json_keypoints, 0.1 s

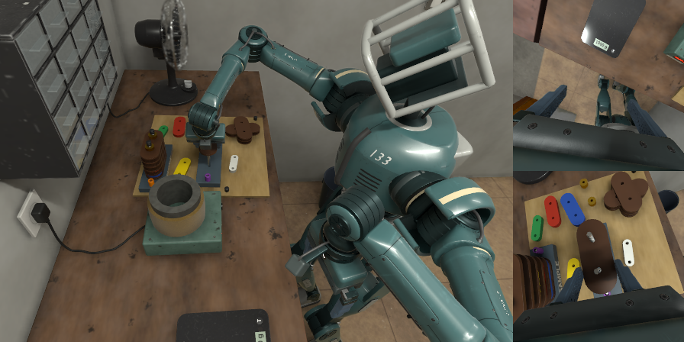R 430 -323 1034, -12 -46 -88, -96 27 -1, 57. L 329 248 1178, 0 -1 -100, 0 -100 1, 110. Base. Camera 562 462 1747, -25 -64 -72, -95 30 6
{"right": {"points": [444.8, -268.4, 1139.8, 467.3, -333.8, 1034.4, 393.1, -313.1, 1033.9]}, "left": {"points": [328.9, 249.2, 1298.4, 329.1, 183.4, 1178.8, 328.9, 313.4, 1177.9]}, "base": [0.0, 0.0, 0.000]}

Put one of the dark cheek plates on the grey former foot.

{"right": {"points": [445.7, -268.9, 1121.7, 463.6, -333.1, 1016.4, 398.4, -315.0, 1016.0]}, "base": [0.1, 0.0, 0.000]}
